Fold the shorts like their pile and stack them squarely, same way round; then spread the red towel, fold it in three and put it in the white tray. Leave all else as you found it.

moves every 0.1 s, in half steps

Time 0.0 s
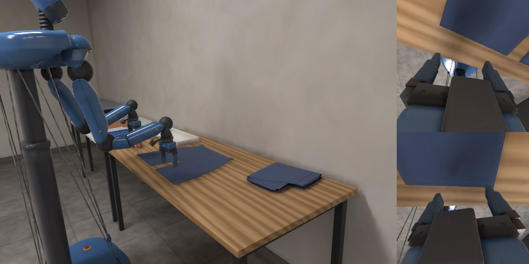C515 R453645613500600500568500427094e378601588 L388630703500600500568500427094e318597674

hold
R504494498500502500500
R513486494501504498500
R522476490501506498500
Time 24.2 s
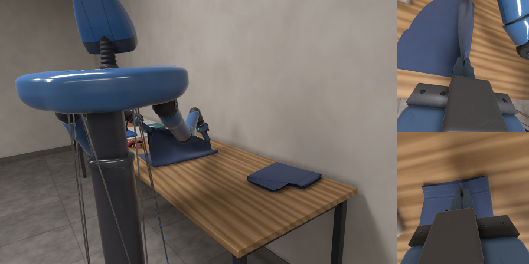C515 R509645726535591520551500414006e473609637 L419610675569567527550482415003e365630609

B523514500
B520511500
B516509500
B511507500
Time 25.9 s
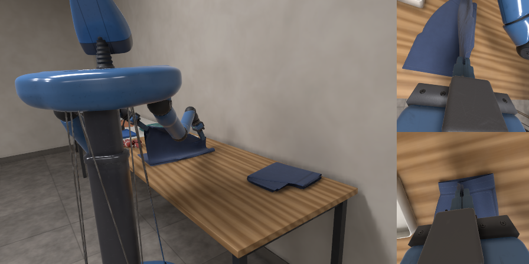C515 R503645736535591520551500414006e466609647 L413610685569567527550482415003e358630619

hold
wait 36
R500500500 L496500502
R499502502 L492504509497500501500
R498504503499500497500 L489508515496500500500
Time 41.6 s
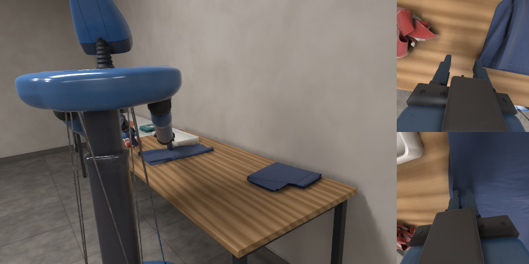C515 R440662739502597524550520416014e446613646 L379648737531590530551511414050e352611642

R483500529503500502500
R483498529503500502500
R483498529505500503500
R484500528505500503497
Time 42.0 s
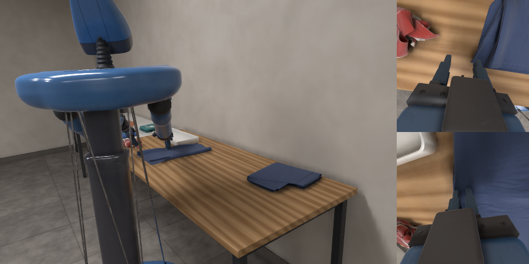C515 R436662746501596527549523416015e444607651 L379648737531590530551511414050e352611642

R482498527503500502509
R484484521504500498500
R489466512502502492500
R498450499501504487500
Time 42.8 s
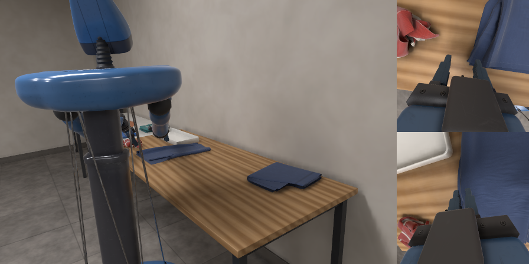C515 R436645745518594528551515415014e439605651 L379648737531590530551511414050e352611642

R505490491498502496500
hold
hold
R498500499501496498505 L498496499501494498497
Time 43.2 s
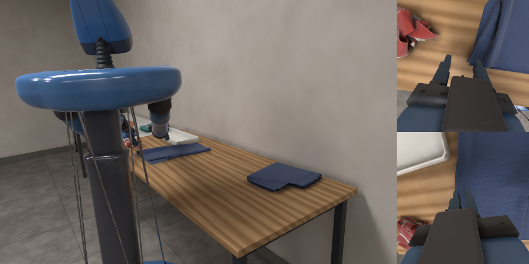C515 R436644744520594527550514415014e438605651 L379649737531590529551510414050e352611642

R494496499501490498508 L494490499501490498497
R489496498501484498500 L490486501499486497500
R487494499504480498506 L486484504499480497500
R482494499504476498500 L484482504500474496500
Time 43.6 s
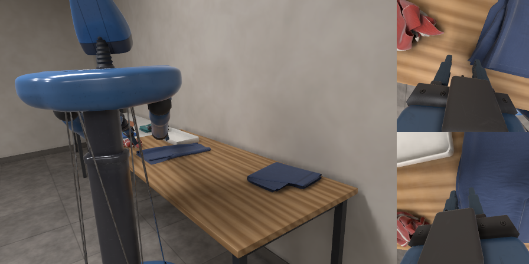C515 R434643744518593531560514421026e438607650 L377646737529590533560510421047e351612641

R480492498504472498504 L482482503499472495500
R478492499505470496500 L482482503499470495500
R473494498505470496504 L482482503499470495500
R471494497503470495500 L482486503500470493500
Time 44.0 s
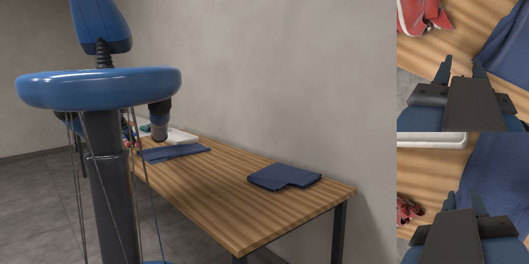C515 R429642744513592537576514437034e437610647 L373642738525589538577506437047e351614640

R471494497503470495504 L479488504500470493500
R470496499504470498500 L479492504499470495500
R470496499504470498504 L480494502499470495500
R469496498504470498500 L480496502499470495500
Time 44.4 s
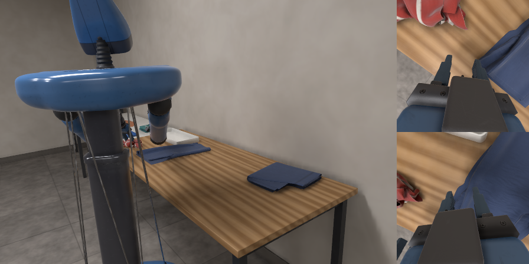C515 R423641743507591542589513457042e436612645 L368640739520588543590501456047e350615639

R464496498504472498504 L479496504499470495500
R463496497505472496500 L479496504499470495500
R462496499505470496500 L480496502499470495500
R460498498502470497500 L480498502499470495500
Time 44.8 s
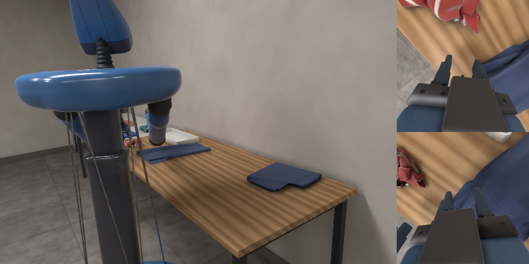C515 R414640743499589546597512479046e434614643 L363639740513588546598497479047e349615638

R460498498502472497500 L482498503499470495500
R463498497504474498500 L483498502500474496500
R469498498504478498500 L486500501500478496500
R476498498504484498500 L488500500499484497500
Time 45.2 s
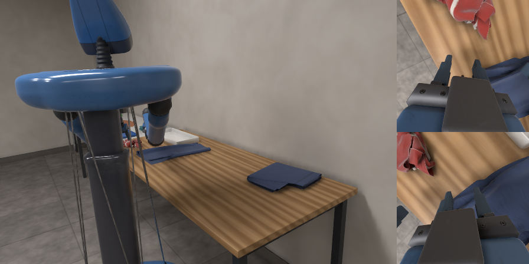C515 R406640743493588547600509499046e432614643 L360639741507588547600492499047e349616638

R482498499501490498500 L493498500498490499500
R491500499500494500500 L497498501500494500500
L500500500500498500500
hold
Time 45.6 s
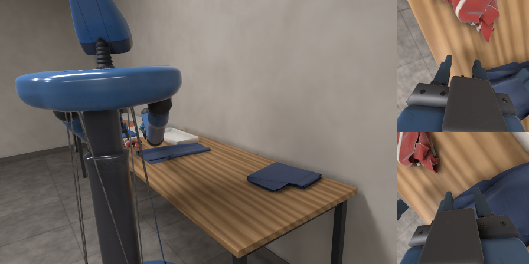C515 R404640742491588547600509504046e431614642 L359639741505588548600492504047e349616638

hold
hold
B501503495
B504508487
B507513478
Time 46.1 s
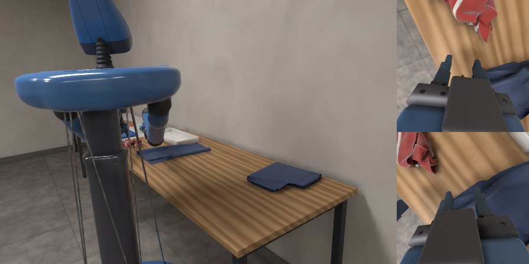C515 R406639743491588547600509502046e432614642 L361639742506588547600492502047e349615640

B510518470
B513524462
B517529453
B519532446
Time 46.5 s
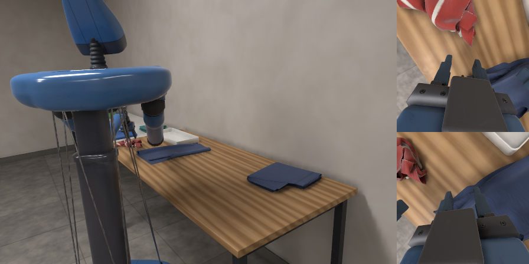C515 R417639746497588548599509490046e431614643 L373639750511588546599492491047e349615650

B521535440
B523539435
B525542430
B527544426
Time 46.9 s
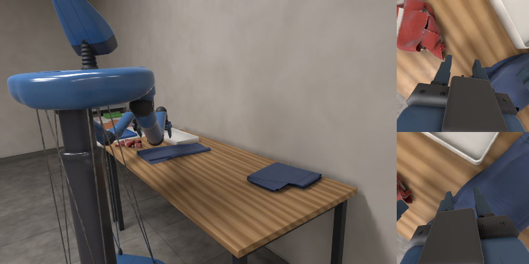C515 R435639748505588548596509474046e431614645 L392639760519588544596492474047e352615668

B528545424
B529546421
B529546420
B529546421
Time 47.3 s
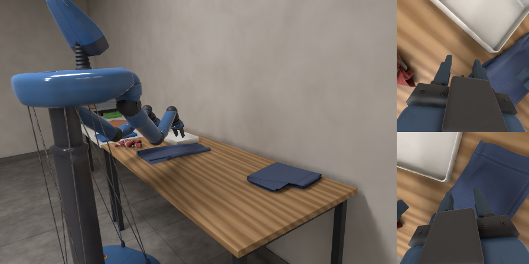C515 R460640747516588545587509451046e432614647 L421639769529588538587492452047e361615689

B528546422
B527545424
B526543428
B525540432
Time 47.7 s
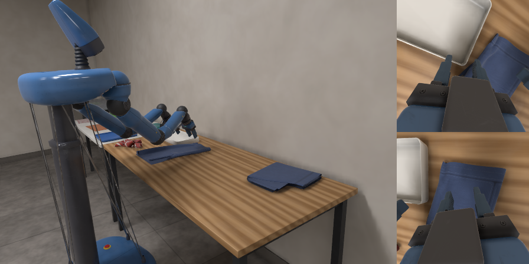C515 R487640738528588539571509430046e433614649 L455639770538588528571492430047e374615706

B522537437
B520534443
B517530450
B515525457
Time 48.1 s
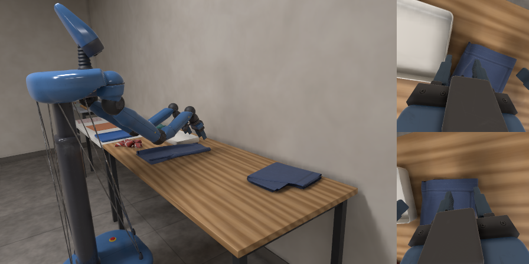C515 R503640728534588533557509418046e434614651 L477640765542588521557492419047e386615717

B512521465
B509516474
B505511482
B502505491
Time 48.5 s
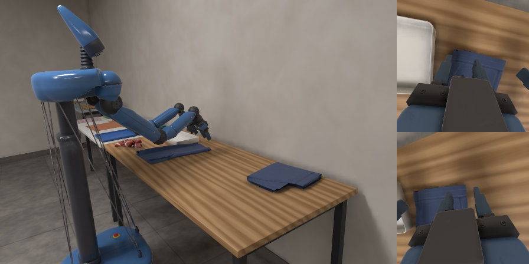C515 R510640722537588530550509414046e435614651 L488640761544588517550492414047e393615722

hold
hold
hold
hold
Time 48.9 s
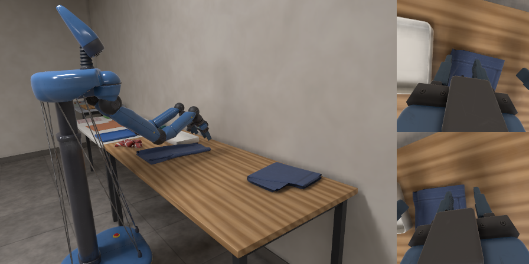C515 R510639721537588530549509414046e435614651 L488639760544588517550492414047e393615721

hold
hold
hold
hold
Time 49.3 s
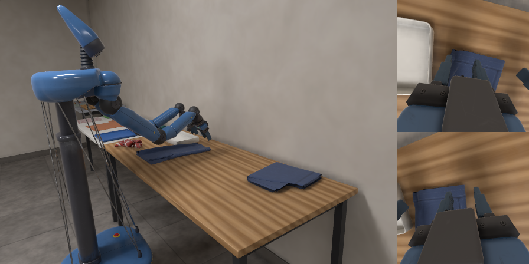C515 R510640722537588530549509414046e435614651 L488639761544588517550492414047e393615722

R501504503500500500496 L502504501500500500515
R505512507 L506512506
R507520511502498501500 L509520512
R510526515 L511526513498498499500
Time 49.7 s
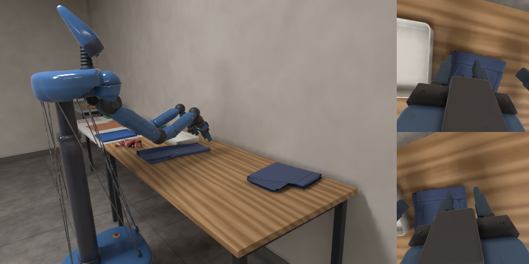C515 R511642723537588530550509414046e435613651 L489641762544588517550492414047e393615722

R510528515 L512528511
R507528516502498501500 L512530511
R506530513503498502500 L510530510
R506532510 L507530508498498499500
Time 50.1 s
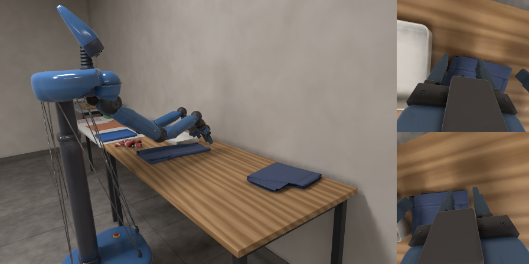C515 R513649727535588532551511415042e436611652 L492649765544588517551491414062e394613723

R505532507 L504532505
R503530506502498501500 L502532504
R501530503 L502530501
R500530500 L500530500
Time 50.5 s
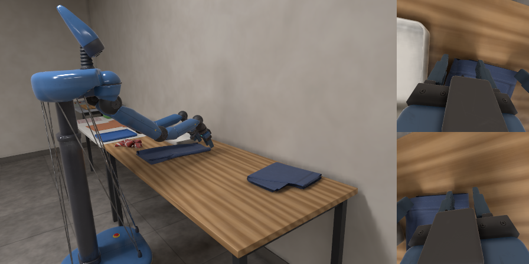C515 R514656728534588533551512415042e437610653 L493655766544588517551490415062e394613724

R498528499 L500530500
R498526499 L500526500
R500520500 L498520499
R500514500 L498514499
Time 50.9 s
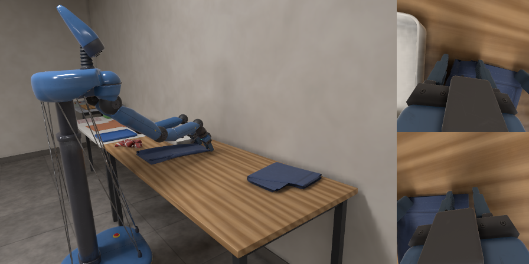C515 R514662728534588533551512415042e437610652 L493662766545588517551490415062e394614723

hold
L500502500
L500502500498500499500
hold
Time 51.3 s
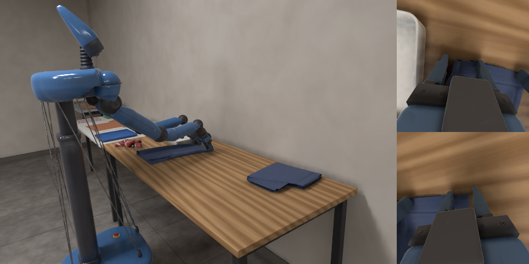C515 R514663728535588533552512415042e437610652 L493663766545588517551490415062e393614724

L500502500500500500500
R500504500500500500496 L500502500500500500493
hold
hold
hold
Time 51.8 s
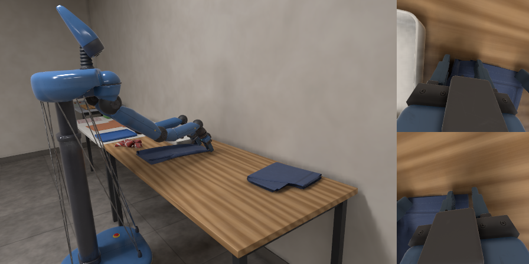C515 R514663728535588533552512415038e437610652 L493663766545588516551489415055e393614724

R500504500502500501496 L502502501500500500493
R499504502 L504502498
R498504503500500500495 L503502495502500501493
L504502493
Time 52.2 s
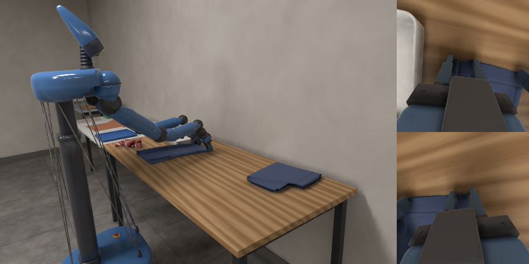C515 R514663728535587534552512415030e436611652 L493663765545588516551490415041e393614723

R497504505499500502496 L504502493500500500493
R496504507 L506504494
R497502505500500500496 L505504496500500500493
R496502507 L504504493
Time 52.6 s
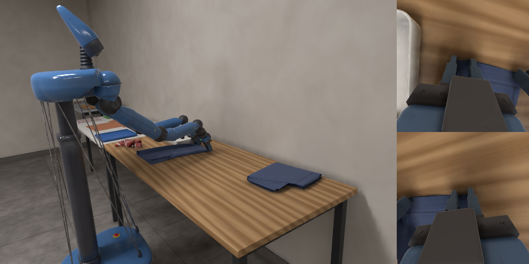C515 R513663729535588533551512415022e436610653 L494663764546587516551489415027e394614723

R497502505500500500496 L504506493499500502493
L505506491
R500504504500500500496 L504506493500500500494
R500504504 L504506493
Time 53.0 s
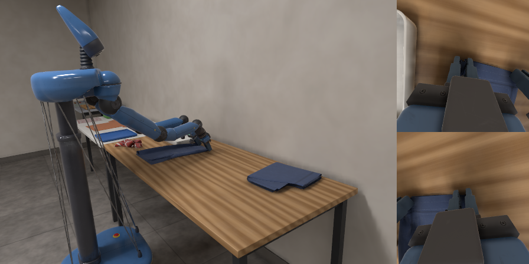C515 R513663730535588534552512415014e436610654 L495663762546587516551489415015e394614722

R498504503500500500493 L504508493501500503493
R498504503500500500493 L504508493501500503493
R500504504 L503508495
R500504504 L504508493
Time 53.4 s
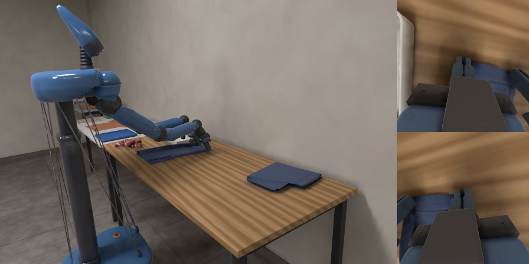C515 R512663731535587534552512415009e436610654 L495663761545588517552490415007e395613721

R498504503 L504508493
hold
hold
hold
R503496499500500500500 L499500497500500500500
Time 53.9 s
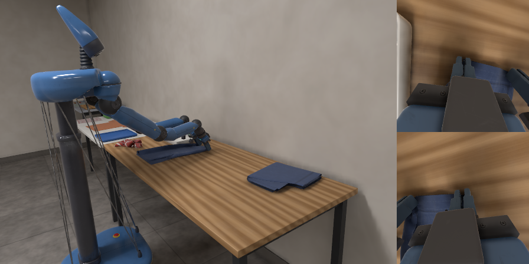C515 R512663731535587534552512415009e436610654 L496663761545588517552490415007e395613721

R501486498499500497500 L495490497502500497500
R500474496501502494500 L493476496503500495500
R499462495503502490500 L491462495504500493500
R495456493504500489500 L489456491506498490500
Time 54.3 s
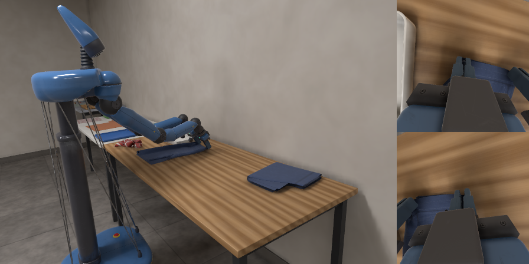C515 R512658730539585534551511415009e434613653 L495658760548586519551490415006e392617720

R492456493507500488500 L490456490507498488500
R492458491507502488500 L490458490507498488500
R491458488507502488500 L488456489507498488500
R487456486507502488500 L487456486507498488500
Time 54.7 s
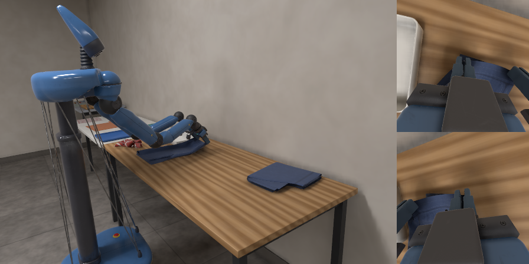C515 R510648728547580538552510415009e429619649 L492648757556580524552490415006e387623716

R484458484507502488500 L486458485507500488500
R486466485505502491500 L486466488506500490500
R490476490504500493500 L492476491504498493500
R496486495 L496488495
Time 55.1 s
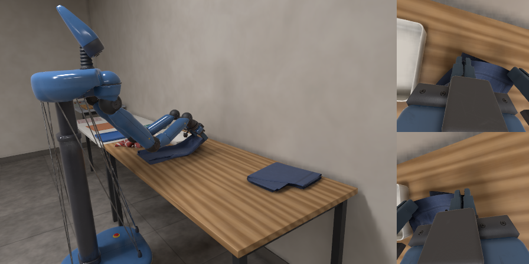C515 R507641725552575541551510415009e425624646 L489641755561574528551489415006e383626714

hold
hold
L500500500
hold
hold
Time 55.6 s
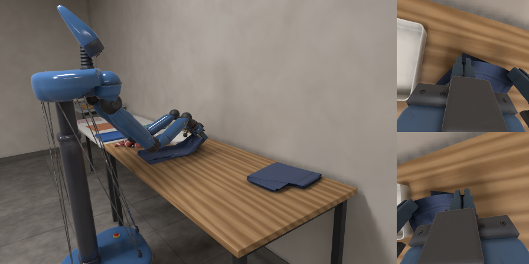C515 R507640725553574541552510415009e425624645 L489640754561574528552489415006e383626714

R502508501499500502500 L500502500
R505518503497500505500 L503506499499502502500
R507528504495500509500 L503510499496502502500
R509534505497500510500 L504512500496500502500
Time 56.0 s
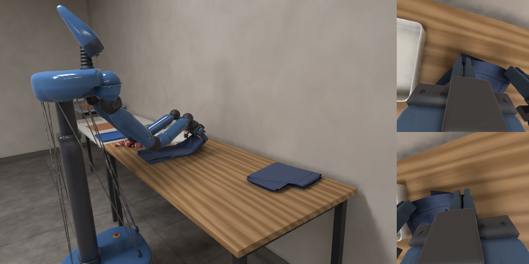C515 R508644726550577540551510415009e426622646 L490642754561575527551489415006e383626714

R509536508496498511500 L504512500496500502500
R509538508494498510500 L503512499496500502500
R509538508494498510500 L502514501496500502500
R508540507493498512500 L503512499496500502500
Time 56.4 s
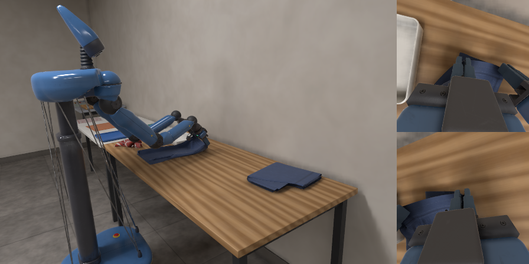C515 R511653727543582537552511415009e430618649 L491645754559577525552487415006e384625715

R508536507496498511500 L503512499496502502500
R509536505496498511500 L503514499496502502500
R507530504495500509500 L503510499496500502500
R505518503497500505513 L501506498
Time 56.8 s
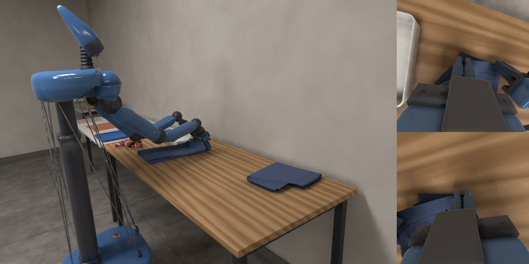C515 R512660729536587535552512415009e435612652 L491648754558578522551486415006e385624715

R504508500 L498500499499500502500
R503500495499500502523 L499498497
R502496492 L499496497
R505494491500500500533 L499496497
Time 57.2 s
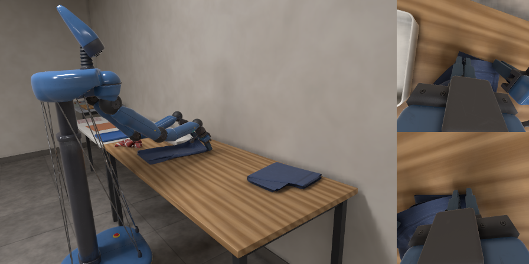C515 R513662728534588533551512415023e436611652 L491648754557579522551486415006e386624715

R505494491
R504494493 L499496497
R503490495
R500484496 L499494497
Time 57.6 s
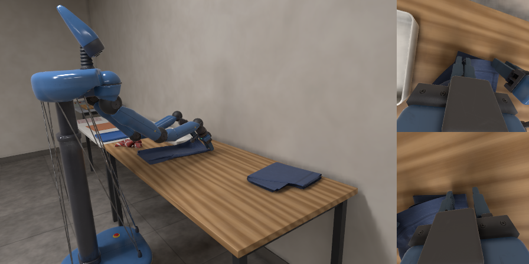C515 R514660727535588534551512415042e436611652 L491647754557579522551486415006e386624715

R501474494 L499492495502500501500
R504468489 L501490491
R506466485 L503490488
R506466481 L504490486502500501500
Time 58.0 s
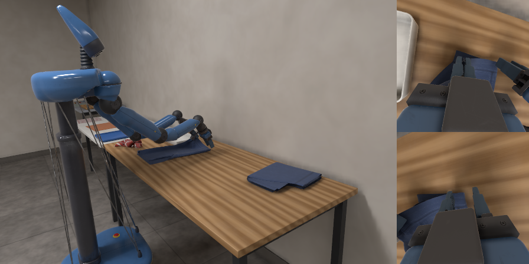C515 R515654724535588534551512415042e437612650 L492645752557579522552487415006e386624714

R507470479 L504490481
R509474475 L505490480503500502500
R514476471 L507492476
R516478463 L510494471502500504500
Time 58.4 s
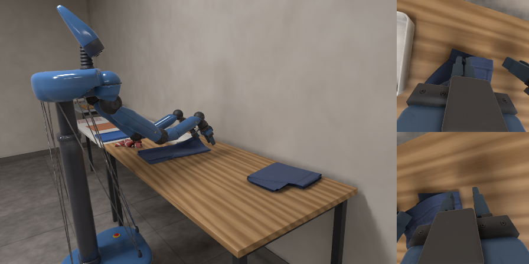C515 R518648719535588533551512415042e438613648 L493644747556579524552489415006e388623712

R518480460 L513494469504500505500
R521482455 L515492465
R521486452 L516494461502500504500
R521490452 L515496462502500504500
